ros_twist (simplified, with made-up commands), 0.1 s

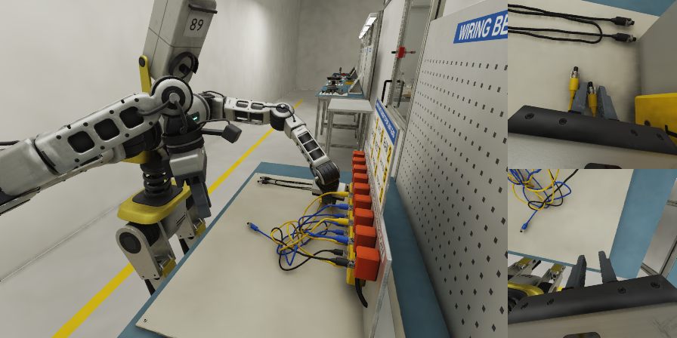R 328 -348 262, 18 7 -98, 42 -91 1, 24. L 551 213 16, 8 61 -79, 99 -13 0, 20. Base. Camera 553 -764 530, -27 88 -38, 95 30 0

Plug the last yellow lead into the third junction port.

right_twist: {linear: {x: 0.000, y: 0.000, z: 0.000}, angular: {x: 0.00, y: 0.00, z: 0.00}}
right_gripper: {position: 0.024}
left_twist: {linear: {x: -0.007, y: -0.050, z: -0.007}, angular: {x: -0.35, y: 0.05, z: 0.00}}
left_gripper: {position: 0.029}
cmd_vel: {linear: {x: 0.000, y: 0.000}, angular: {z: 0.00}}
